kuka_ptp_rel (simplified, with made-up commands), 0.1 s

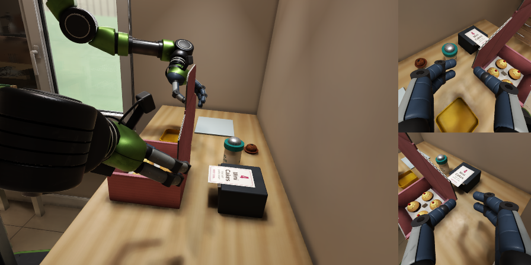R joints 32 2 91 63 -108 18, 534 -272 191, 70 43 -58, 53 -85 0, 31, tips 0 -25 145, 12 24 147, -12 24 147. L joints 7 23 62 60 -108 9, 627 92 191, 40 -71 -58, -87 -49 0, 32, tips 0 25 145, 12 -24 146, -12 -24 146. Torso joints 835. Base. Camera 511 -622 418, 17 89 -42, 98 -15 8

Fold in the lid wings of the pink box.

R: PTP_REL {A1 -0.65, A2 -0.20, A3 0.07, A4 0.03, A5 0.64, A6 0.18}
R: GRIP(31.6)
L: PTP_REL {A1 -0.49, A2 -0.28, A3 0.44, A4 0.17, A5 0.35, A6 0.40}
